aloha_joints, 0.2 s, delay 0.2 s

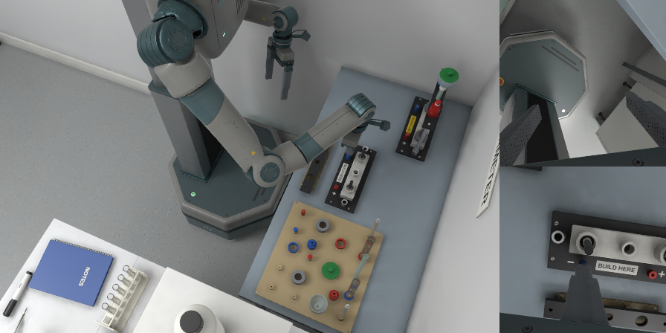R joints 38 13 -63 88 39 -96 60, 533 -26 824, 0 0 -100, 0 -100 0, 0. L joints -34 5 -8 138 -158 98 -121, 200 117 837, 3 -39 -92, 71 -64 29, 128. Torso joints 884. Base. Camera 635 -850 2309, -24 38 -89, 91 41 -6
[-0.589, 0.084, -0.142, 2.410, -2.762, 1.703, -2.114, 1.00, 0.664, 0.225, -1.097, 1.541, 0.676, -1.672, 1.042, 0.00, 0.884, 0.000, 0.000, 0.000]

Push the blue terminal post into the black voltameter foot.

[-0.587, 0.084, -0.141, 2.408, -2.761, 1.705, -2.114, 1.00, 0.649, 0.217, -1.105, 1.490, 0.659, -1.625, 1.020, 0.00, 0.884, 0.000, 0.000, 0.000]
